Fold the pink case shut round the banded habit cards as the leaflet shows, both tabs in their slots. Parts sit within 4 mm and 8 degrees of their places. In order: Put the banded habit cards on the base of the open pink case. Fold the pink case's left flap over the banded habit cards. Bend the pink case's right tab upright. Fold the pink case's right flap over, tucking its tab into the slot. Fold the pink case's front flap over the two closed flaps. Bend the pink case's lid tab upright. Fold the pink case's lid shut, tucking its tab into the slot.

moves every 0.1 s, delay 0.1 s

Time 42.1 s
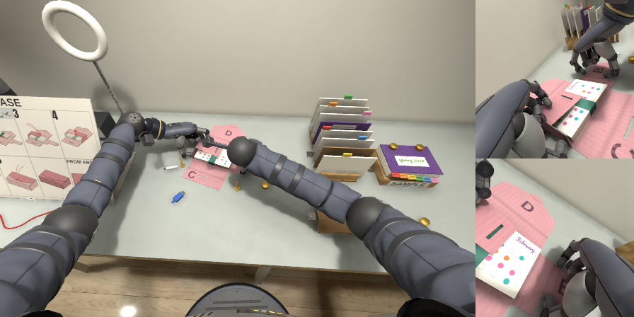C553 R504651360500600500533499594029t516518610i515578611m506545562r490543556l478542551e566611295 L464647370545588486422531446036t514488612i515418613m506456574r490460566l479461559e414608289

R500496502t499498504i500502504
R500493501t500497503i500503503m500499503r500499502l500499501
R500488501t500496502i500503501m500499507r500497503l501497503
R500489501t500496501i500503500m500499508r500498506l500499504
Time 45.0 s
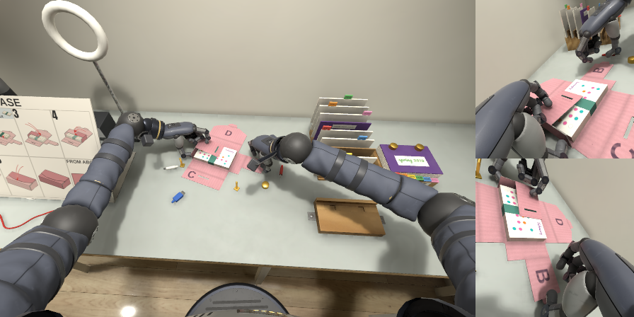C553 R515646357497600505447494584021t516522606i517572608m506544574r490540566l479539559e598597292 L464646370545588486422531446037t515488612i515418613m506456574r490460566l479461559e414608289

R508503500500482501500
R506504500500482501500
R505504500500482500500
R504505501500482500500
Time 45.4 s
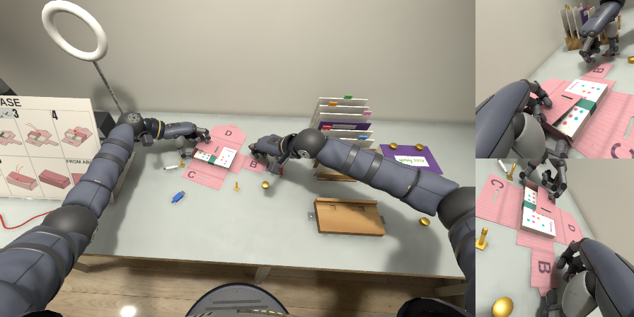C553 R518647357495600505426493567021t516522606i517572608m506544574r490540566l479539559e603592292 L464646371545588486422531446037t515488612i515418613m506456574r490460566l479461559e414608289

R502506501500484501500
R501509501500490500500
R500510501
R499510500
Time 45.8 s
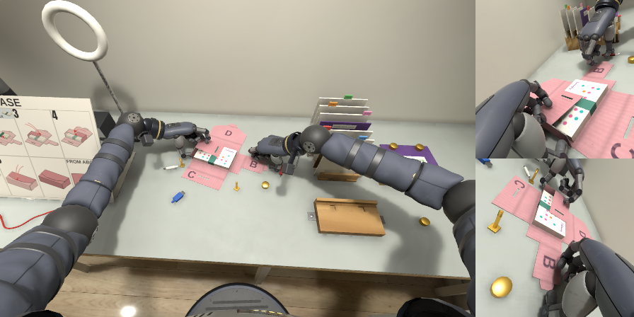C553 R518650357494600504417493555021t516522606i517572608m506544574r490540566l479539559e603590294 L464646370545588486422531446037t515488612i515418613m506456574r490460566l479461559e414608289

R499508500
R497504502
R495502503 Li501504500
R495502503t501500500
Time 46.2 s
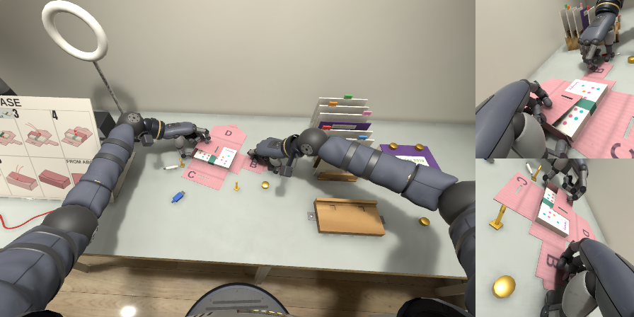C553 R517652357494600504417493555022t516521606i517572608m506544574r490540566l479539559e601591294 L464646371545588486422531446037t515488612i515418613m506456574r490460566l479461559e414608289

R496502502
R496502502498500497500 Li500504501
R496501502496500494500t501501500
R496500502496500494500e492494511
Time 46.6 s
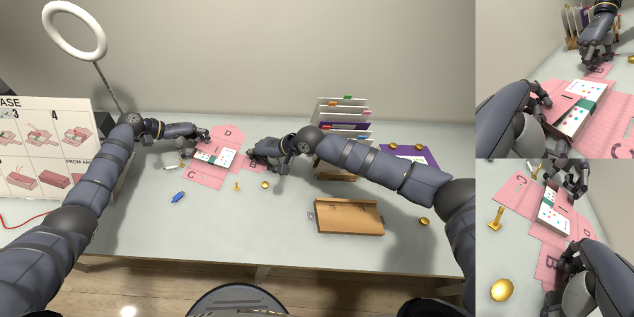C553 R517652358499600501416498555022t516520607i517572607m506544574r490540566l479539559e599591296 L464646371545588486422531445037t515489612i515418613m506456574r490460566l479461559e414608289

R496500501496500495500
R497500501496500495500
R496499501496501495500t501503499i500502501
R496499501497501494500
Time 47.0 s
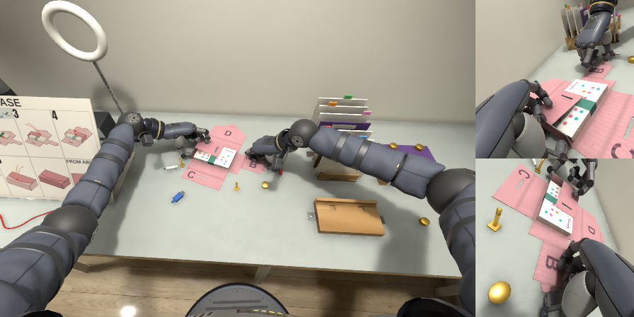C553 R516652358506600496417507555023t516520607i517571607m506544574r490540566l479539559e596589300 L464646371545588486422531445037t515489612i515418613m506456574r490460566l479461559e414608289

R495499501497500495500
R495500502497500495500t501503498i499502501 Lt501500500
R494500502497500496500 Li499503501
R492501503t501504498
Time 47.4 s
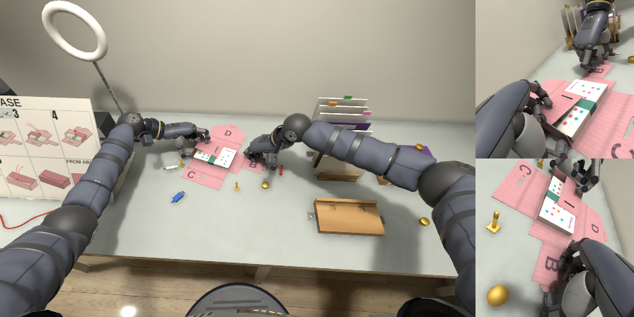C553 R516651358513599492417515554023t517521606i516573608m506544574r490540566l479539559e593588303 L464646371545588486422531445037t515489612i515418613m506456574r490460566l479461559e414608289

R490502503i500499500
R492504503
R495502503501500502500t500501501
R497502502502500503500t500500501
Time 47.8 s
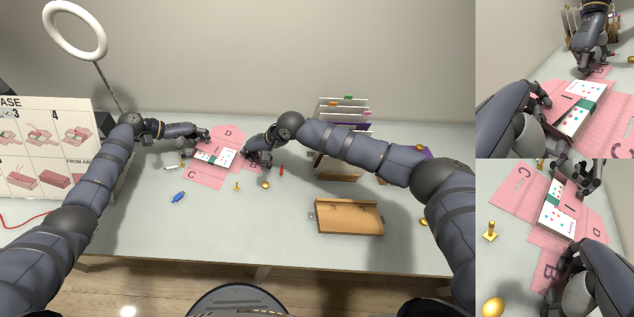C553 R513651359512599492417515554019t517523605i517571607m506544574r490540566l479539559e591588304 L464646370545588486422531446037t515489612i515418613m506456574r490460566l479461559e414608289

R498502502503500504500i500502500
R497503502504500505500t500499501
R498503501503500505500
R499502501502500505500t500499501
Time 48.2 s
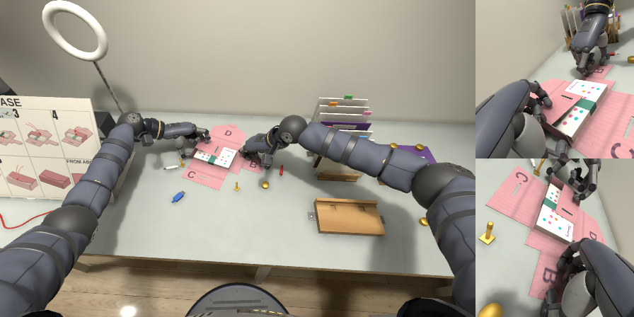C553 R511652359506600497416506555020t517523606i517572607m506544574r490540566l479539559e592590302 L464646370545588486422531446037t515489612i515418613m506456574r490460566l479461559e414608289

R499502501502500504500t500498500 Li500503502
Ri499501501
R500501500 Lt501501500
R502498499497500496500i500500501
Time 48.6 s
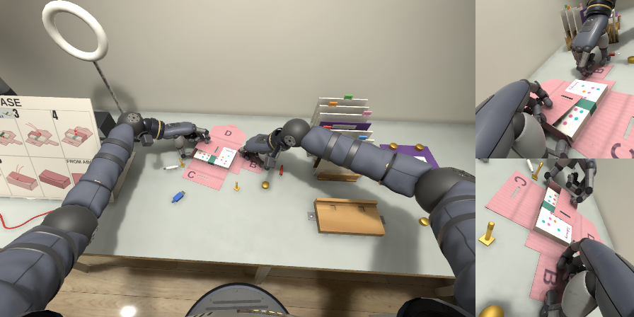C553 R511652360502600499416502555022t517521606i517573607m506544574r490540566l479539559e594591301 L464646371545588486422531446037t515489612i515418614m506456574r490460566l479461559e414608289

R503494496496501493500t499496501i499504501
R501494492500503499500t499496500i499504500 Lt499499500i499503500
R500496488505505507500i500503499
R502500488506505510500 Li499502500
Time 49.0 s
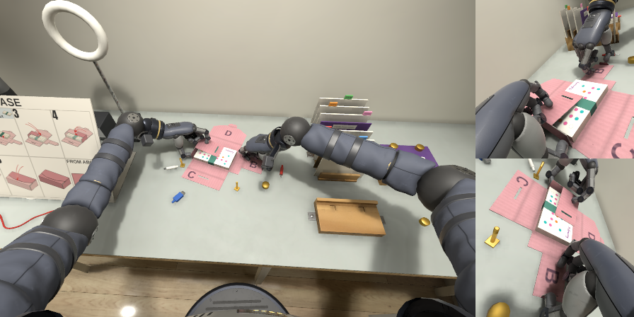C553 R512650356502600499419503558027t516518606i516577608m506544574r490540566l479539559e597590299 L464646370545588486422531446037t515489612i515418613m506456574r490460566l479461559e414608289

R503504492505503508500
R502508497503502504500 Lt501500500
R501509500
R500506501500500500500
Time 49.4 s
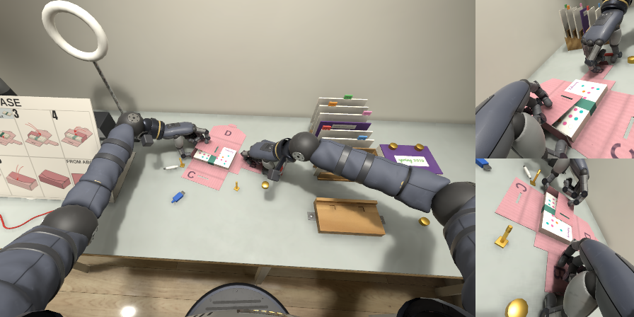C553 R513652354495600504421494561028t516517606i516577607m506544574r490540566l479539559e600593294 L464646370545588486422531446037t515489612i515418613m506456574r490460566l479461559e414608289

hold
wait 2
R498503501
R495503502
R495503503
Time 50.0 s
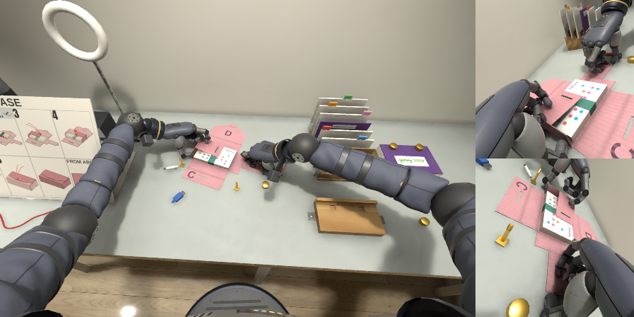C553 R512652354495600504421494561028t516517606i516577607m506544574r490540566l479539559e599593295 L464646371545588486422531446037t515489612i515418613m506456574r490460566l479461559e414608289

R496503503t501500500
R496503502
R496502502 Li500502501
R496499502
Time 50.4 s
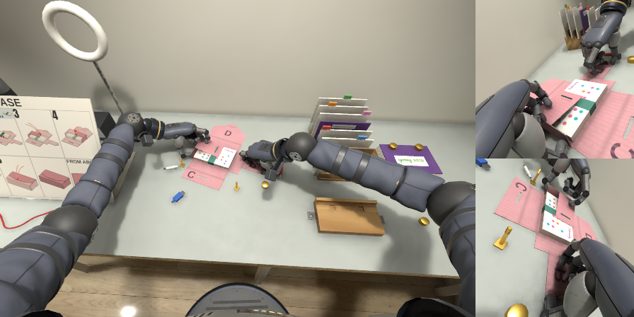C553 R511652355496600504421494561029t516516607i516577607m506544574r490540566l479539559e598593295 L464646371545588486422531446037t515489612i515418613m506456574r490460566l479461559e414608290

R496495502
R496491502 Lt501500500
R495488502t501503499
R494485503
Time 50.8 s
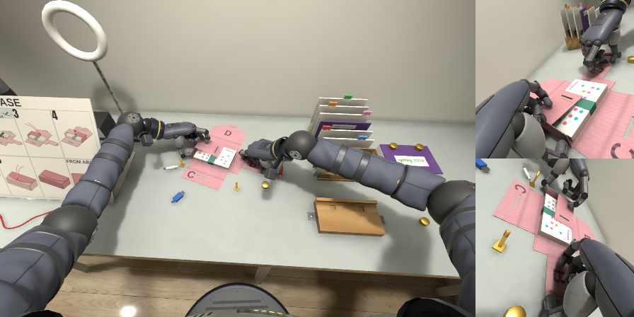C553 R511650354495600504421494561029t516516607i516577607m506544574r490540566l479539559e598593296 L464646371545588486422531446037t515489612i515418613m506456574r490460566l479461559e414608289

R491483504 Lt502500500
R488482505t501504498e494492510
R485483506
R482485507
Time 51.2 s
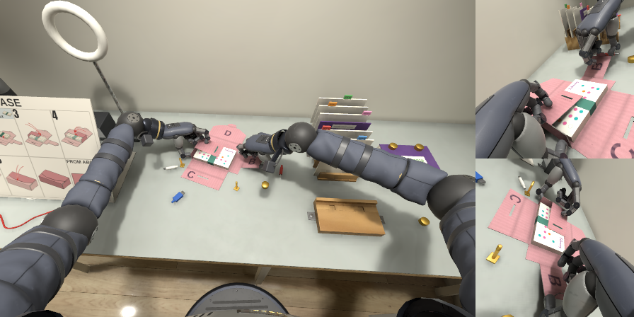C553 R508642356495600504421494561028t517517607i516577607m506544574r490540566l479539559e597590299 L464647371544588486422531446037t515489612i515418613m506456574r490460566l479461559e414608289

R480489508t500503499
R478492509
R478496509
R478499509t500499500
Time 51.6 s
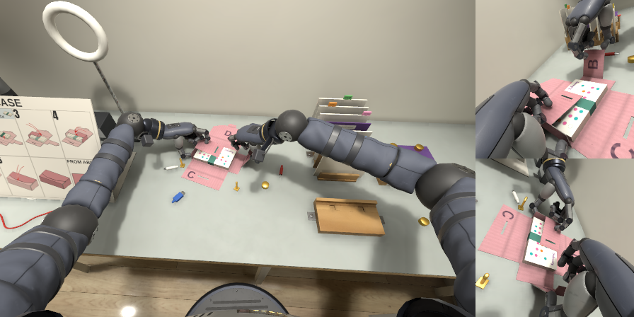C553 R500636359495600504421494561025t517520605i516577607m506544574r490540566l479539559e590589304 L464647371545588486422531446037t515489612i515418613m506456574r490460566l479461559e414608289

R479502509 L500507499498500501500
R486502506t499498501
Rt499498501
hold
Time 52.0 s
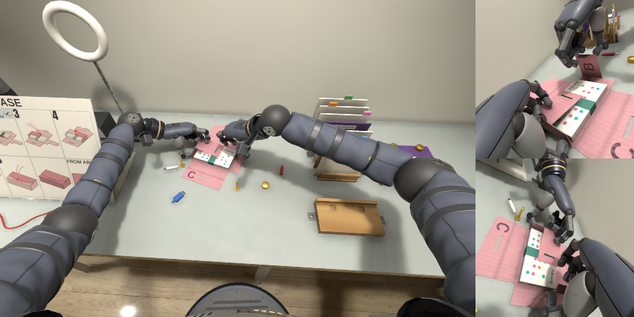C553 R493636361495600504421494561026t516519606i516577607m506544574r490540566l479539559e585590306 L464647370545588485422531446037t516489612i515417613m506456574r490460566l479461559e414608289

hold
R500500501 Lt501500501
R501500501500501500500t500498500i500502500
R507499501500507503500
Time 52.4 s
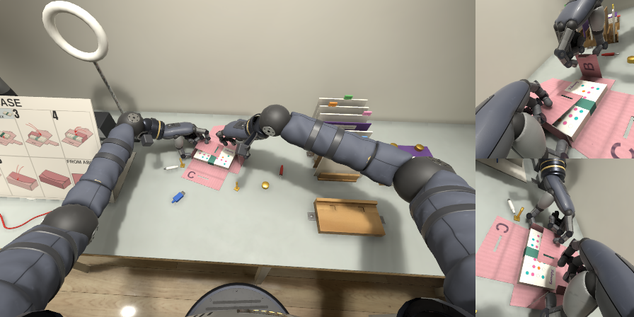C553 R493636361495600504421494561028t516518607i516577607m506544574r490540566l479539559e585590306 L464647370545588485422531446037t516489613i515417613m506456574r490460566l479461559e414608289

R514498500500513505500
R518499499500516506500t500499500 Lt500500499
R517499499501517506500 Li499503501
R517500498501517506500
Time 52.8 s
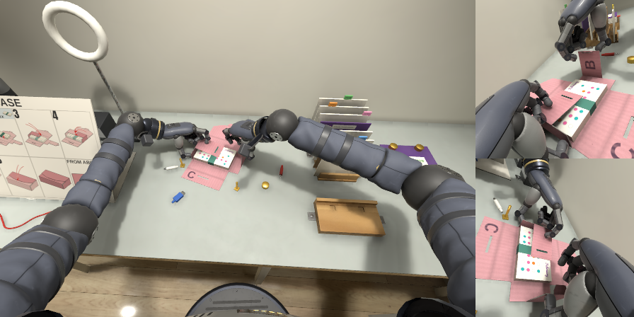C553 R499635361489599506434488575030t516516607i516579607m506544574r490540566l479539559e591594300 L464647370545588485422531446038t516489613i515418613m506456574r490460566l479461559e414608290

R517501496500517506500 Lt500499500
R518503494500517506500e513510482
R519504493500517506500
R519505492500517506500
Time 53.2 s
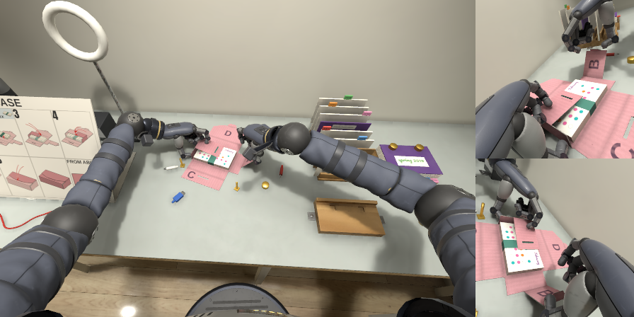C553 R506635359482598510457483588030t516516607i516579607m506544574r490540566l479539559e597598292 L464647370545588485422531446037t515489612i515418613m506456574r490460566l479461559e414608289

R518507492500517506500
R516508492501517506500
R514509492500517506500 Li500503502
R510510494500517506500
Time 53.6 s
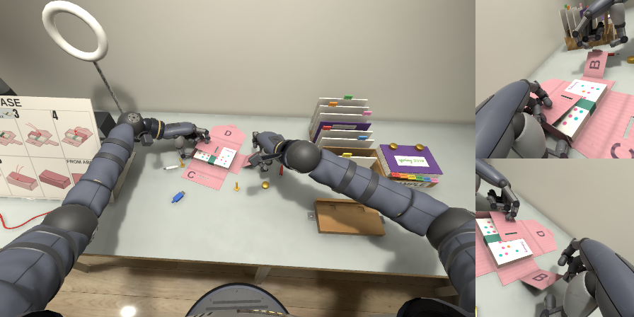C553 R513638355476596516482479596030t516516607i516579607m506544574r490540566l479539559e600605282 L464647370545588485422531446037t515489612i515418613m506456574r490460566l479461559e414608289

R507511496500517505500
R504513496500517505500
R504515496501517506500e490516485 Li499502501
R503515497501517506500
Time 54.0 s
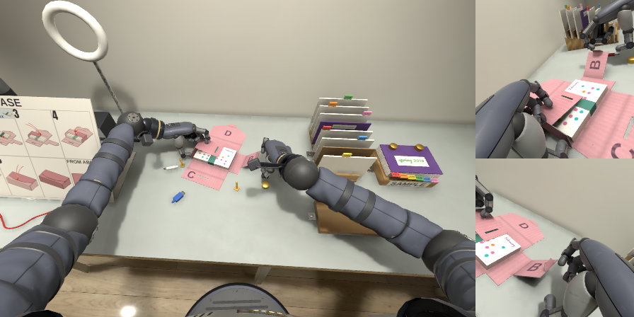C553 R516643353473593523509479597030t516516607i516579607m506544574r490540566l479539559e596612275 L464646371545588486422531446037t515489612i515418614m506456574r490460566l479461559e414608289

R500513499501515506500
R492510504505507508500 Li499502500
R484508508509499511500
R480506509509495512500 Li500502500
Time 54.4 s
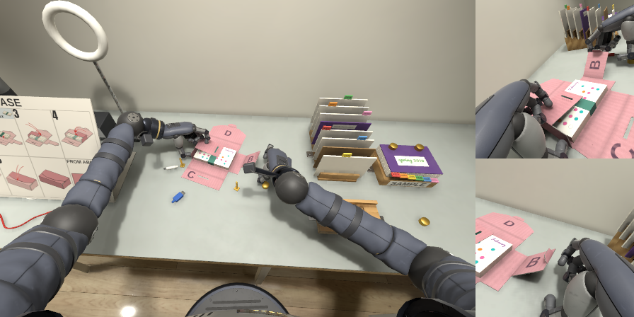C553 R514647354466588533527476593030t516516607i516579607m506544574r490540566l479539559e591617270 L464646370545588485422531446037t515489612i515418614m506456574r490460566l479461559e414608289

R479505509505495512500
R482505508498495511500
R486506506491495510500
R491504504489495507500
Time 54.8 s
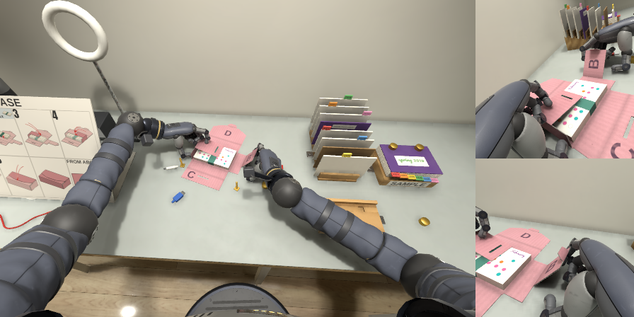C553 R506649357449580532524478594030t516516607i516579607m506544574r490540566l479539559e589618271 L464647370545588485422531446037t515488612i515418613m506456574r490460566l479461559e414608290

R495503503489496504500
R497503503490497502500
R497503502491498501500e503491515
R498503501494499501500
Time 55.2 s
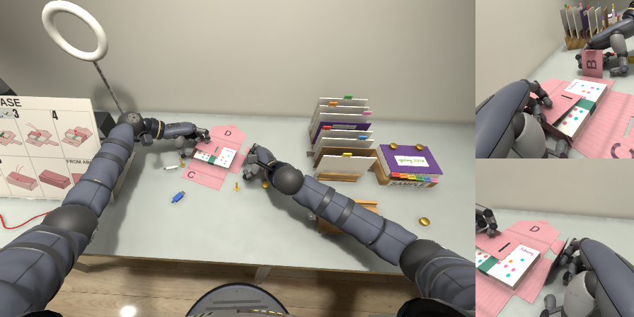C553 R503651357443581516520494598030t516516607i516579607m506544574r490540566l479539559e590614277 L464647370545588485422531446037t515489612i515418613m506456574r490460566l479461559e414608289

R499502501497501500500
R497500501504504499500i499500501 Li499502501
R495497502510506498500
R495497502513506497500
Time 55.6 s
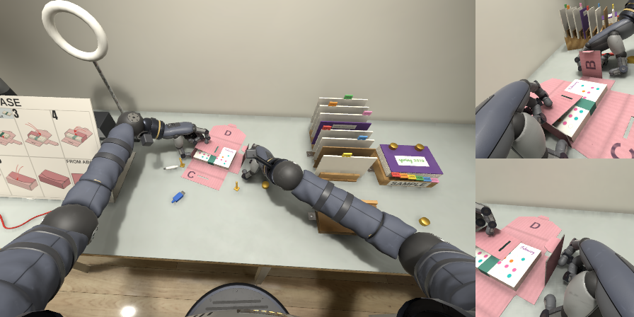C553 R502651358444581519523493597030t516516607i516579608m506544574r490540566l479539559e588617275 L464646370545588485422531446037t515489612i515418613m506456574r490460566l479461559e414608289

R494497503513506496500
R492497503512507495500
R492497504511509494500t499498502i499502503
R492496503511506494500t501497503 Li500502502
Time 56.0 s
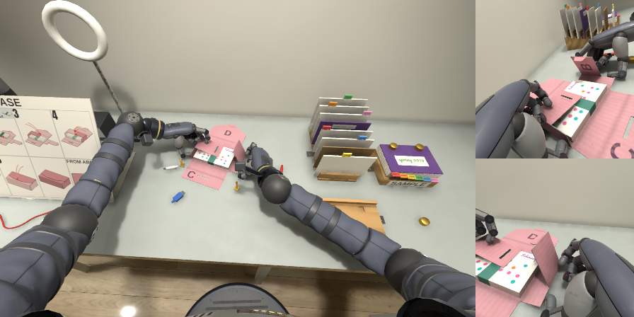C553 R500649359452579539532474591030t514516607i516579608m506544574r490540566l479539559e579623270 L464646371544588485422530446037t514489612i515417613m506456574r490460566l479461559e414608290

R492495503511502495500t503496504i499502503e489504497
R492496503511500495500t505496503 Lt502500500i500503501
R491496503511498495500t505494505i499503503 Lt503500500
R490496502509495495500t506494505i499502503
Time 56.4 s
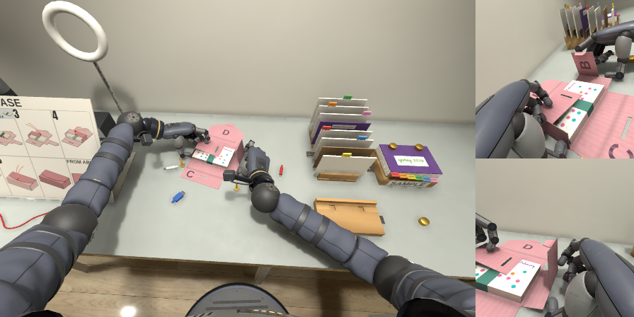C553 R499646361460575552532458585033t511514609i515581612m506544574r490540566l479539559e577624269 L463647371544589485421530446038t513489612i515416615m506456574r490460566l479461559e414608290

R490496502507493495500t508494505i500501502 Li500505499
R489496503506492495500t510494505 Lt504499500
R488496503505490495500t512495504i500499499
R489497503502487496500t513497503i501499499 L503505499t504499501i499500500
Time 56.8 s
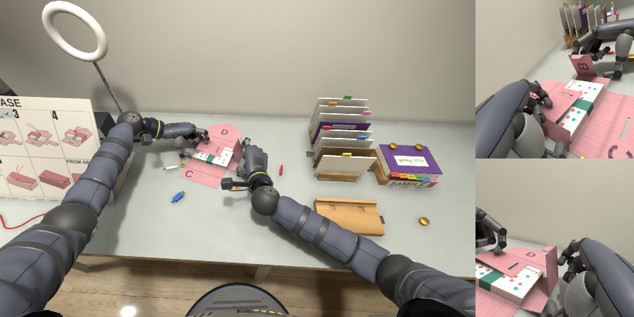C553 R497644361461573556518447583039t508510613i514583615m506544574r490540566l479539559e580622271 L463647370543589484421529446036t513489612i515420614m506456574r490460566l479461559e414608290

R489497503499485497500t515499501
R488498503496485497500t515500500 Lt505499501i500498499
R488499504493487497500t516501500
R487501503489492496500t515500500e504480530 L504502499i500499500
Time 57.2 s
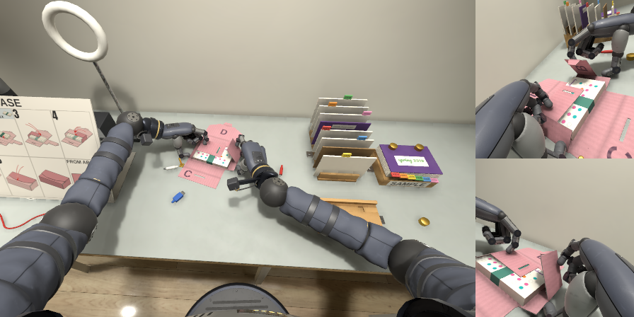C553 R495643362455578544497449586038t511510614i515582614m506544574r490540566l479539560e587614280 L462647370543589484421528446037t513489612i515419613m506456574r490460566l479461559e413607290

R487503500487497494500t514500500e497483529 L505500499t506498501
R489505498491500496500t512498500e494492517 L505499500500500499500t506498501
Rt508495501e495500505 L504499500
R497506498499500500500t506493502 L505498501500501499500t505497501
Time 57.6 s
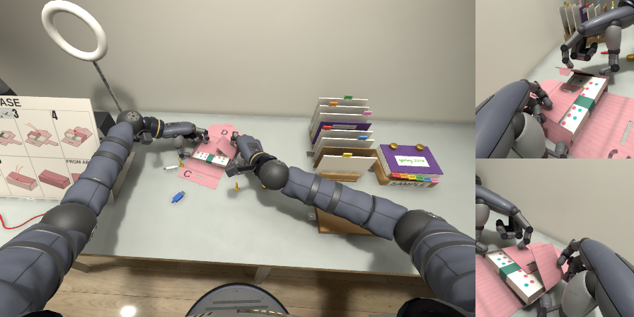C553 R492642362459586531489462592032t523516611i515582614m506544574r490540566l479539560e588609288 L463646370542589484420528446038t514490613i515418613m506456574r490460566l479461559e414607290

Rt504492502 L505498501
R498505499t501491502 L504499501
Rt499490502 Lt503495500
Rt497490502
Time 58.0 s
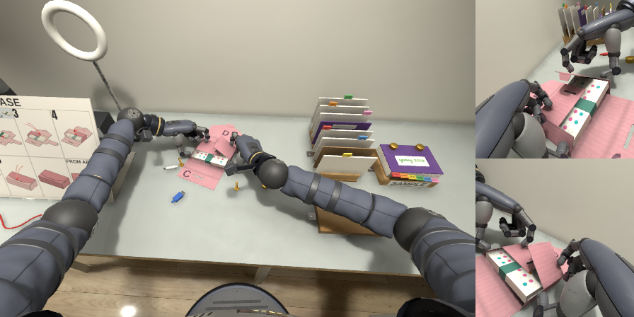C553 R492642362458586530489462592033t525514611i515582614m506544574r490540566l479539560e588608288 L464645371542589483420528447039t515491613i515418613m506456574r490460566l479461559e414606291

Rt496490502
Rt496497501 Lt500497499
Rt496500500 L500500500500500500500
R501500499t494504499 L500500500t499499499
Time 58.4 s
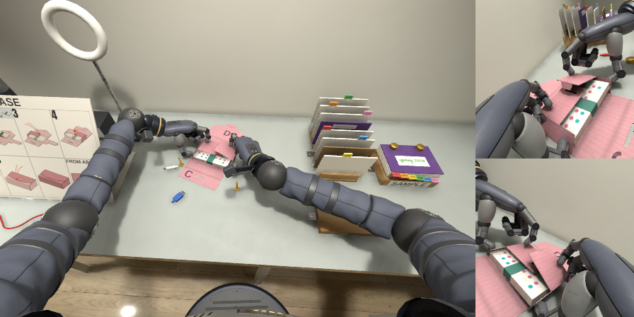C553 R492643361459586531489462592043t520504614i515582614m506544574r490540566l479539560e587609288 L464645371543589483420529447034t517486613i515418613m506456574r490460566l479461559e414607291

Rt495506499 Lt499500500
Rt497505499 Lt499501500
Lt499501500
Lt499502500
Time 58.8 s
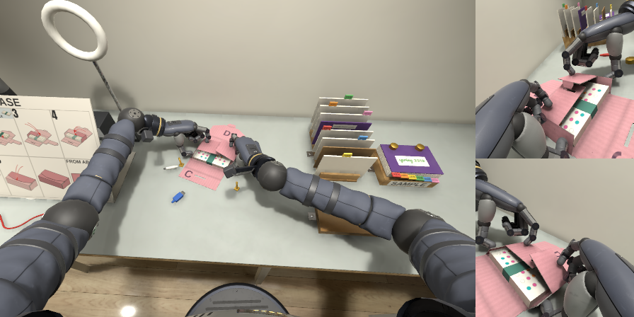C553 R492643361459586531489462592038t515510613i515582614m506544574r490540566l479539560e587609287 L464645371543589483420528447034t516486612i515418613m506456574r490460566l479461559e414607291

Rt500501500
Lt498502500
hold
hold
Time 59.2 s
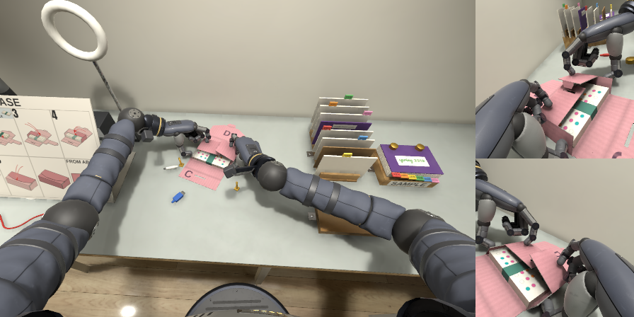C553 R492643361459586531489462592037t515511613i515582614m506544574r490540566l479539560e587609287 L464645371543589483420528447036t514488612i515418613m506456574r490460566l479461559e414607291

Lt500500501
Lt501500500
L500500500501500500500
L500502501507503499500
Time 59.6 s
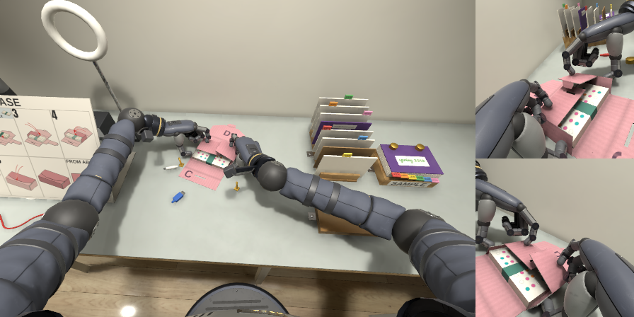C553 R492643361459586531489462592037t515511613i515582614m506544574r490540566l479539560e587609287 L464645371543589483420529447037t514489612i515418613m506456574r490460566l479461559e414607291

L499504502512505497500t501500500
Rt501501499 L499504502513505497500
L500503501511504497500
L500502500506499498500
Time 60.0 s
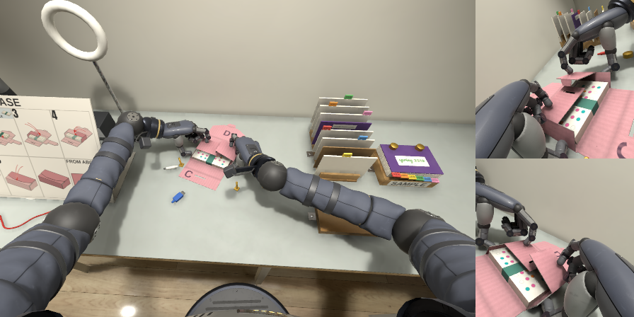C553 R492643361459586531489462592036t515511612i515582614m506544574r490540566l479539560e587609287 L464647372545589495418539458037t515489612i515418613m506456574r490460566l479461559e415608289

L500501499502495499500
Rt500499501 L500500498501493499500
L500500498501492499500
R499499500501499500500 L499500498500492499500
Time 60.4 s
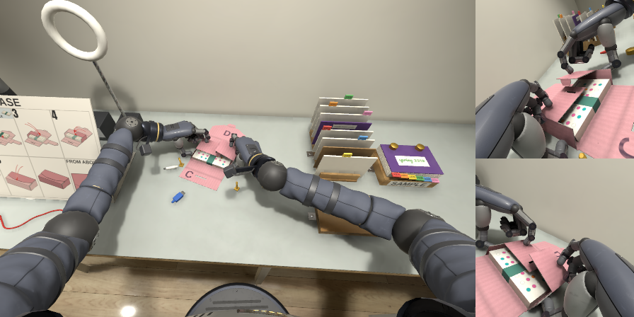C553 R492643361459586531489462592036t515511612i515582614m506544574r490540566l479539560e587609287 L464647372547588502422542454037t515489612i515418613m506456574r490460566l479461559e414612284

R499499501 L500500499500493499500
R497499502500498500500 L500500499
R496499502498497500500
R495499502497498500500
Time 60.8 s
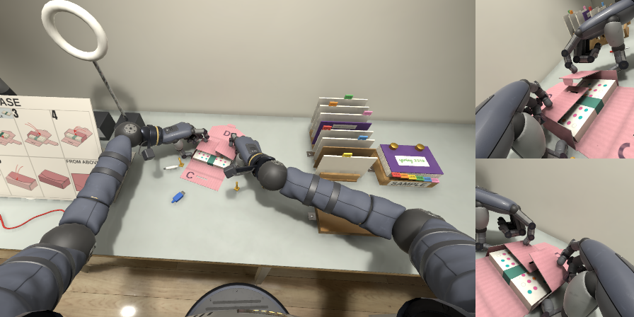C553 R491643361458586530487462591037t515511613i515582614m506544574r490540566l479539560e587608289 L464647372547588505426543448037t515489612i515418613m506456574r490460566l479461559e413614281

R496500502497499499500t501501500 Lt501500501
hold
R500500500500500500500
R502499499501501501500
